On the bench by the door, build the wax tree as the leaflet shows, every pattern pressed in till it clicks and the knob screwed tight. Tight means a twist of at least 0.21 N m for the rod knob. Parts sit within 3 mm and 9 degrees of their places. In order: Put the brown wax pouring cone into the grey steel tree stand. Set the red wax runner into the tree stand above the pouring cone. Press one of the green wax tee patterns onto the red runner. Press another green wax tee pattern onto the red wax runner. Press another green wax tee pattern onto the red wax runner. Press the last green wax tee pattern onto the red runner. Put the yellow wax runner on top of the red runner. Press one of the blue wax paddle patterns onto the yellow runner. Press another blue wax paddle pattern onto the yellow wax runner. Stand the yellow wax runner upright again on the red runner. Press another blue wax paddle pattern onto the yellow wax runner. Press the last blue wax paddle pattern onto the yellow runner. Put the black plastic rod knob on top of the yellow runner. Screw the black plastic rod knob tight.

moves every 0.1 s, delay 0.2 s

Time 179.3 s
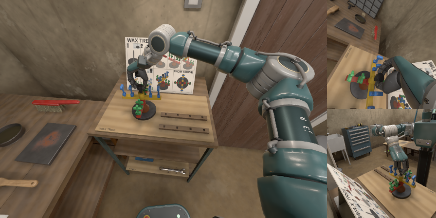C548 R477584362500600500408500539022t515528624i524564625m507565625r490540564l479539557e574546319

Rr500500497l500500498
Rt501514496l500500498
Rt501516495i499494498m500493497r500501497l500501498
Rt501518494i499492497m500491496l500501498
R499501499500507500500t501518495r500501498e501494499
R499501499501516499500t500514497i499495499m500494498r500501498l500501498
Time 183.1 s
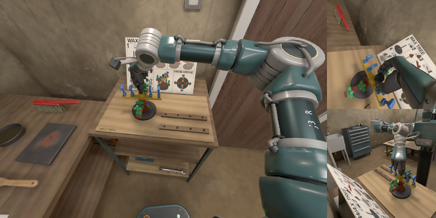C548 R477585362500600500455500589022t515528624i524564625m506566626r490540564l479539557e569537319

R500499498500560500500t500516495m500490496r500500497l500500498
R500499498500555499500t500509498i499495499m500494498r500500499l500500499
R500499497500540499500t500502500i500499500m500499500r500500501l500500501e462497500
Rt500499500i501501500m500501500e479490497
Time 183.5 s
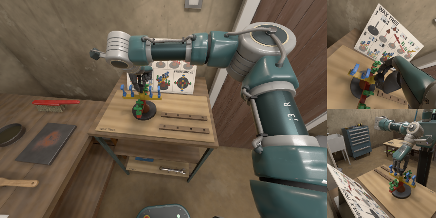C548 R478584362499600500534500594021t516528624i524564625m506565626r490540561l479540555e552531321

R500499498500487500500t500499500i500501500m500501500e507487496
R500500498500461500500t500498500i500502500m500502500
R501499499500446500500t500497500i500502500m500502500
R500500499500442500500t500496500i500505500m500505500r500500501l500500501
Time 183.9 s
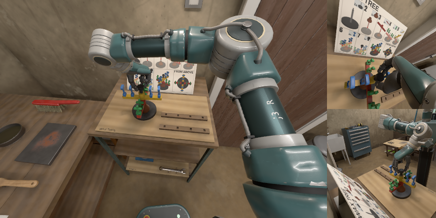C548 R478584362500600500559500581025t516527625i525566626m506567626r491540562l479540556e544528320

R499500500500440500500t499497500m500503499r500500502l500500502
R498500499500441500500i499502500
R498500499500445501500r500500502l500500502
R498499499500448501500r500500502e528521496
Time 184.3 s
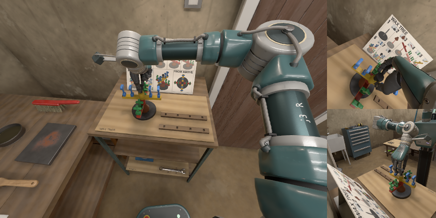C548 R477584362501600500486500599033t516523625i525571626m506571626r491540563l479540557e562532320

R499499499500452501500
R499499500501456501500t500503500i500497500m500498500r499500501l500499501
R499500499500468502500t500506500i500494500m500495500
R499500499500483501500i500494500r500500501
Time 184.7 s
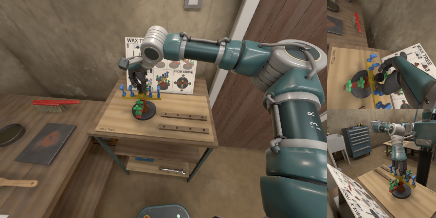C548 R477584362502600500424501565034t515523625i524571626m506571625r491540565l479540559e573540318

R499499498500494500500t500505500i500494500m500495500
R498499499t500500499i500498500m500495500
Rt500503499i500497499m500499499
Rt501510497i499495498m500497498r500500499l501500499
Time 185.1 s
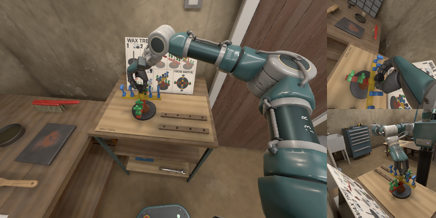C548 R477584362500600501408500539025t515526625i524565626m506567626r490540566l478539559e574545319

Rt501518496i499493498m500495498r500500497l501500497
R499499499500503500500t501520495i499492498m500493498
R499499499500511500500r500500497l501500497
R498499499500522500500i498491497m500493497r500500497l501500498e502487497
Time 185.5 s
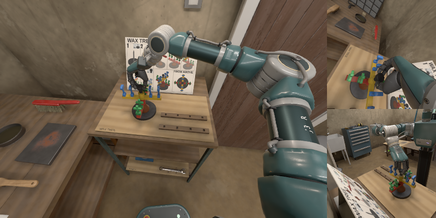C548 R477584362500600501408500539023t515527624i524564625m506565625r490540565l479539558e574545319

R499499499500534500500t502518495l500500498
R499499499500543500500r500500497l500500498e492485500
R499499499500550500500
R499499499500554500500m500492497r500500497l500501498
